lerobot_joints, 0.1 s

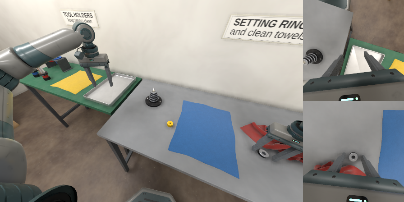R joints 86 84 -92 125 -94 85 -112, 425 -464 838, 0 0 -100, 44 90 0, 65. L joints 97 57 -81 97 96 -104 55, 596 391 999, 0 0 -100, -24 97 0, 85. Torso joints 621. Base. Camera 136 15 1352, 72 14 -68, 18 -98 0
{"right_j1.pos": 86.0, "right_j2.pos": 83.6, "right_j3.pos": -92.3, "right_j4.pos": 124.9, "right_j5.pos": -94.0, "right_j6.pos": 85.0, "right_j7.pos": -112.3, "right_grip.pos": 51, "left_j1.pos": 96.9, "left_j2.pos": 57.1, "left_j3.pos": -80.7, "left_j4.pos": 97.5, "left_j5.pos": 95.7, "left_j6.pos": -104.4, "left_j7.pos": 55.0, "left_grip.pos": 66, "t1.pos": 621.0, "forward.pos": 0.0, "left.pos": 0.0, "turn_left.pos": 0.0}

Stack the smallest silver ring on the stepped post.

{"right_j1.pos": 85.9, "right_j2.pos": 83.8, "right_j3.pos": -92.3, "right_j4.pos": 125.0, "right_j5.pos": -94.1, "right_j6.pos": 84.9, "right_j7.pos": -112.4, "right_grip.pos": 20, "left_j1.pos": 96.9, "left_j2.pos": 57.1, "left_j3.pos": -80.7, "left_j4.pos": 97.5, "left_j5.pos": 95.7, "left_j6.pos": -104.4, "left_j7.pos": 55.0, "left_grip.pos": 66, "t1.pos": 620.9, "forward.pos": 0.0, "left.pos": 0.0, "turn_left.pos": 0.0}
